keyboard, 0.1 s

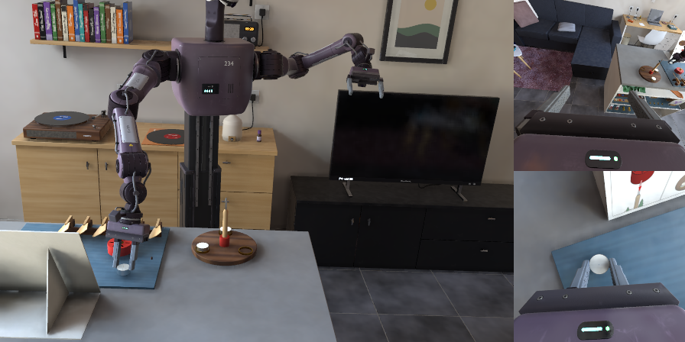R -334 813 1320, -8 93 -35, -98 0 20, 37. L 447 435 2032, -1 53 -85, -100 -5 -2, 110. Base. Camera 855, 2 36 93, 100 -5 0

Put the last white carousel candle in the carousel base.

R> d17 r11 w8 x6 L> a1
